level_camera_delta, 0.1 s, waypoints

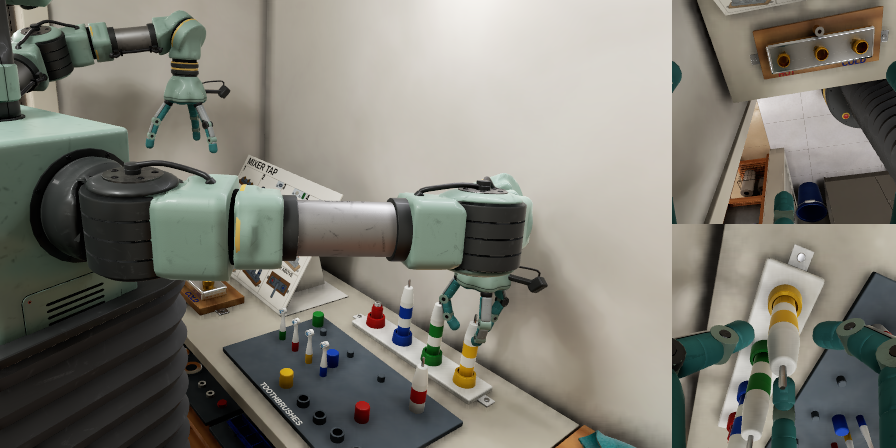R 274 470 808, 0 100 1, -88 1 -48, 47, tips 0 -32 145, 27 16 146, -27 16 146. L -331 255 1212, 0 100 0, 85 0 -52, 142, tips 0 82 147, 71 -41 147, -71 -41 147. Base. Camera 593, 2 34 94, 100 -7 0

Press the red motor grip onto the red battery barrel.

R477441480499500499502t500499501i501501500m499500501 L500501501500500500500 B500500500
